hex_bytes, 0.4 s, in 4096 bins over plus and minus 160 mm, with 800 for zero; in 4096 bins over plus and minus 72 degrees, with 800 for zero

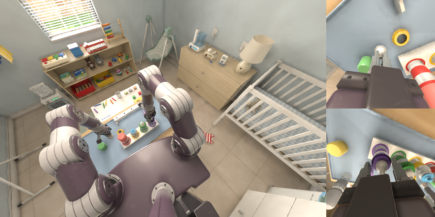R -100 801 400, 0 100 -2, -37 -2 -93, 61. L -441 861 280, 0 100 1, 100 0 -2, 12. Base. Camera 940, 0 85 53, 100 0 0

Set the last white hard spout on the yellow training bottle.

7E27EC64F8117FC7645A181491236D800800800E70800800800
